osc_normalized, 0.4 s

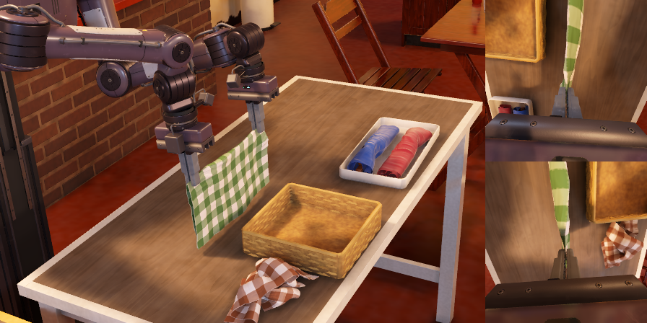R 515 -27 176, 10 0 -99, 99 1 10, 2. L 512 254 175, 10 0 -99, -99 -1 -10, 2. Base. Camera 1331 -1138 905, -47 76 -45, 86 50 -6

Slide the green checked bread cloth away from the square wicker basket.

[0.000, 0.000, 0.000, 0.000, 0.000, 0.000, 0.94, 0.000, 0.000, 0.000, 0.000, 0.000, 0.000, 0.95, 0.000, 0.000, 0.000]
